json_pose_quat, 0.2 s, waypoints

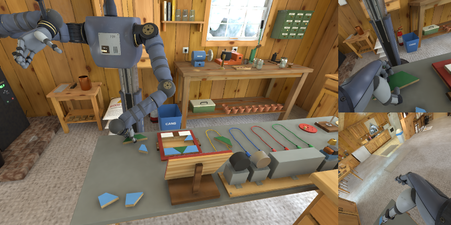R 530 -55 1310, 53 67 -52, 71 -69 -17, 96, tips 15 -12 123, 21 106 124, 4 106 125, -13 107 122, -28 104 102. L 339 176 813, -17 34 -93, 89 45 0, 24, tips 17 -20 107, 17 -74 107, 6 -44 71, -10 -41 63, -21 -39 56. Base. Camera 1040 457 1428, -85 -10 -51, -13 99 2
{"right": {"position": [0.530, -0.055, 1.310], "rotation": [0.257, -0.817, -0.301, -0.419], "gripper": 0.096, "thumb": [0.015, -0.012, 0.123], "index": [0.021, 0.106, 0.124], "middle": [0.004, 0.106, 0.125], "ring": [-0.013, 0.107, 0.122], "little": [-0.028, 0.104, 0.102]}, "left": {"position": [0.339, 0.176, 0.813], "rotation": [0.162, -0.514, -0.836, -0.102], "gripper": 0.024, "thumb": [0.017, -0.020, 0.107], "index": [0.017, -0.074, 0.107], "middle": [0.006, -0.044, 0.071], "ring": [-0.010, -0.041, 0.063], "little": [-0.021, -0.039, 0.056]}, "base": [0.000, 0.000, 0.000]}

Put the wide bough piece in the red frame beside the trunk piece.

{"right": {"rotation": [0.257, -0.817, -0.302, -0.419]}, "left": {"position": [0.339, 0.176, 0.822], "gripper": 0.009, "thumb": [0.018, -0.035, 0.102], "index": [0.019, -0.059, 0.102], "middle": [0.006, -0.044, 0.068], "ring": [-0.010, -0.041, 0.061], "little": [-0.021, -0.039, 0.054]}}
